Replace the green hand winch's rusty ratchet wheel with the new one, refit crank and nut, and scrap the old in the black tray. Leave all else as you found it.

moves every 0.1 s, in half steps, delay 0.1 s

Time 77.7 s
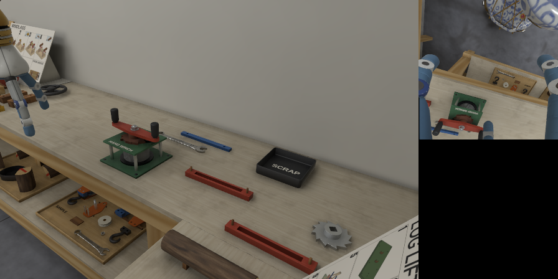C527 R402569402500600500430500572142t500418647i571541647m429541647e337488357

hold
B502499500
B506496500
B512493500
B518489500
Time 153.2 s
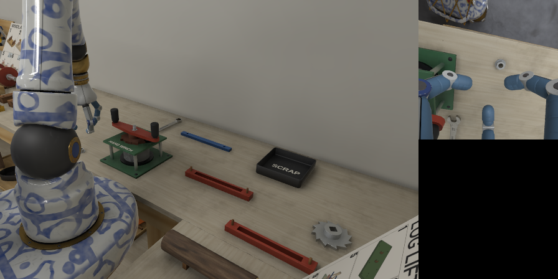C527 R411604474500600501450499586054t500465636i530518637m470518637e429494410

R550408494498562500500
R558418493498562500500
R569436490498562498500
R583460488500562498500
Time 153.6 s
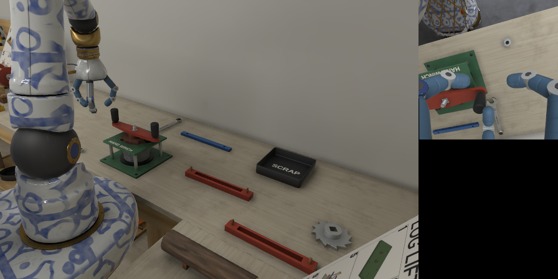C527 R423587472500600500493500600056t500464637i531518637m469518637e430490399

R595484487500562500500
R599502485500560500500
R593518487498558498500
R571538490498554498500
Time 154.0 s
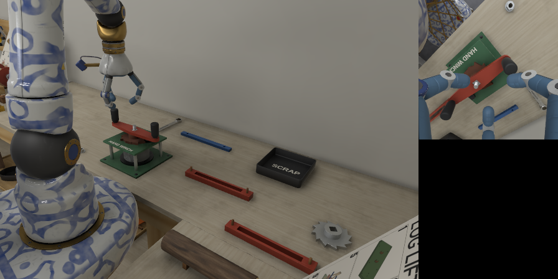C527 R443587469500600500536500593056t500464637i531518637m469518637e433490396

R551558492500544498500
R530568495500528498500
R514568496500514500500
R504558500
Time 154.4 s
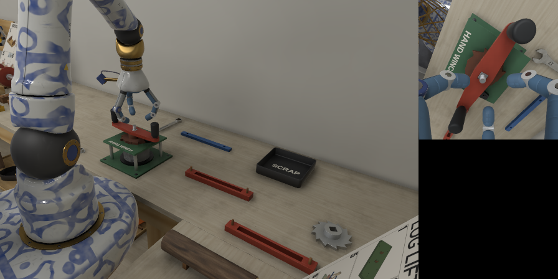C527 R450600468500600499557501582056t500464637i531518637m469518637e436492402

R500544500
R498526500
R500514500
R500506500
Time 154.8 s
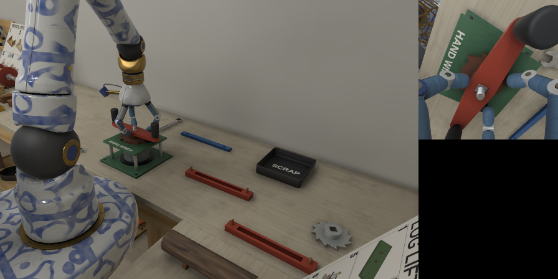C527 R450606468500600500557500582056t500464637i531518637m469518637e437493406

Rt500501500
R500500500
hold
Ri498498497m503498497
Ri496497495m505497495
Ri496497496
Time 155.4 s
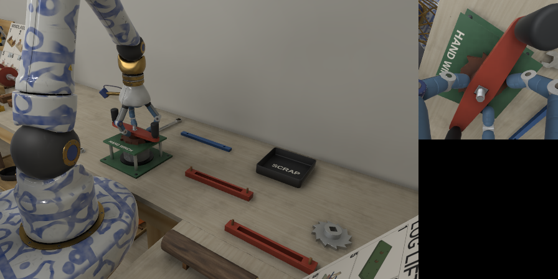C527 R450607468500600500557500582052t500464637i529517635m471517635e437493406

Ri496498498m504497498
Ri496498499m504498499
Ri495497500m504497500
Ri495497500m504497500
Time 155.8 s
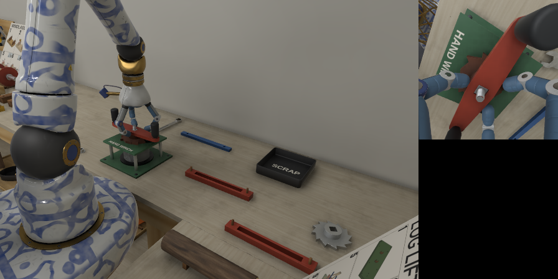C527 R450607468500600500557500582046t500464637i524514633m476514632e437493406

R500500500i496497500m504497500
Rt500506496i497498498m503498498
Rt500513493i491494494m509495494
R500500500t500518491i485491489m515491490
Rt500518491i485489489m515490489
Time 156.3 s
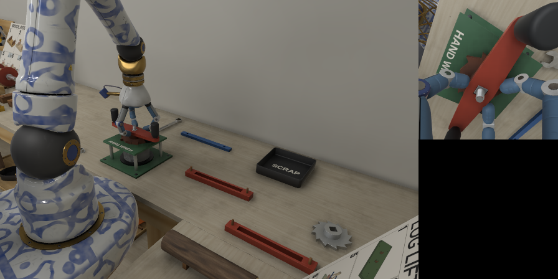C527 R450607468500600500557500582039t500465635i520513632m480514631e437493406

Rt500518491m513488490
Rt500518490i488487491m508488494
Rt500516491i491488492m504489496
Rt500517491i490487491m504488495
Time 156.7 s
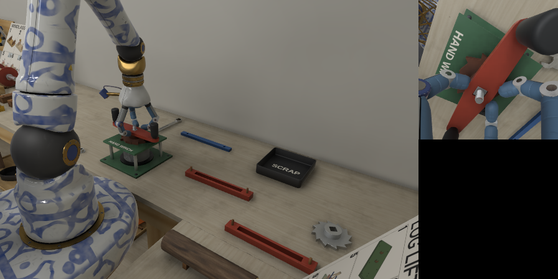C527 R450607468500600500557500582034t500466635i517514631m486514629e437493406

Rt500518491i489486490m505487494
hold
hold
R502494498500500500500
R502486498i490486490m504486494
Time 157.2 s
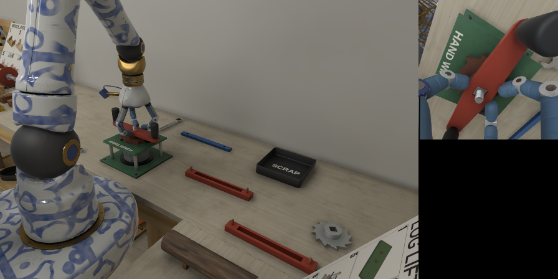C527 R450607468500600500557500582034t500465634i517513631m486513630e437493406

R502474498
R502464498
R502458498
R498458500500498500500
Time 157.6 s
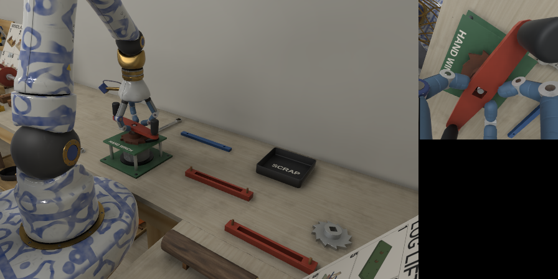C527 R450601468500600500557500582034t500465635i516513631m485512630e436492402

R493460509500490500500i492485490m504486493
R486468518500480500500
R473482531500466500500
R464492540500452500500m503486494
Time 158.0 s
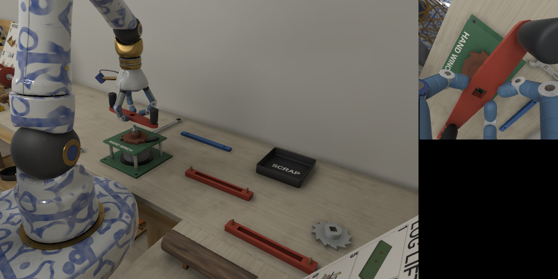C527 R447595472500600500545499589034t500465635i516513631m485512630e435492402

R461496547500444500500
R459498549500442500500
R457498549500442500500i494485491m503486494
R457500549500442500500
